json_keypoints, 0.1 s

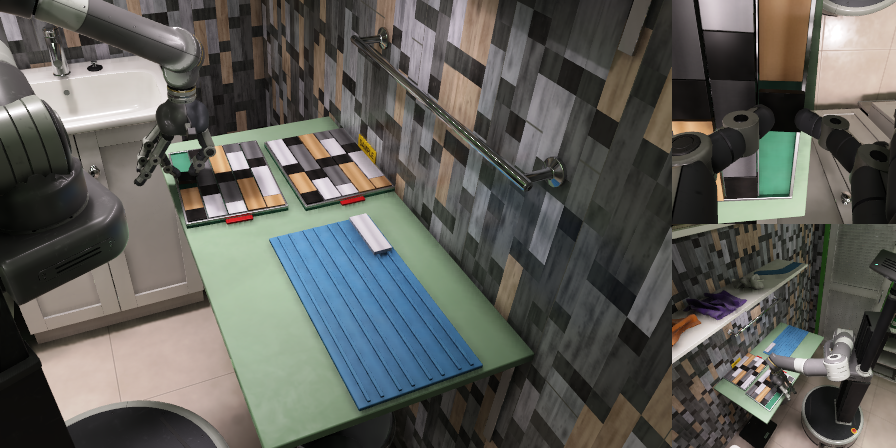R 447 219 57, -8 3 -100, -90 43 9, 17, tips 0 -21 176, 30 103 173, 0 20 178, -30 94 176. Base. Camera -162 -827 818, 58 53 -62, 70 -72 3
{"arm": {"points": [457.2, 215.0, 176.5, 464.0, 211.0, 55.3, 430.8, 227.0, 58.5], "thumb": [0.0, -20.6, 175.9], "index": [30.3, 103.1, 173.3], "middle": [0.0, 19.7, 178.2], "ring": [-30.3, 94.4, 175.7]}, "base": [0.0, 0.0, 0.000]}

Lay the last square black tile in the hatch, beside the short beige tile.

{"arm": {"points": [456.7, 213.8, 171.3, 456.3, 214.0, 50.8, 436.7, 223.7, 52.8], "thumb": [0.0, -10.0, 171.5], "index": [30.3, 107.9, 170.0], "middle": [0.0, 1.3, 170.7]}}
